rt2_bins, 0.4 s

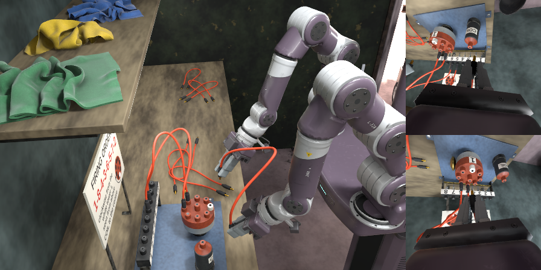R 431 -58 1083, 61 19 -77, -34 94 -4, 14. L 422 164 1069, 61 -28 -74, 39 92 -2, 14. Base. Camera 507 777 1831, -2 -81 -58, -100 7 -6

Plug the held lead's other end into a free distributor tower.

0 151 146 123 129 137 100 254 144 147 121 125 119 150 254 128 128 128
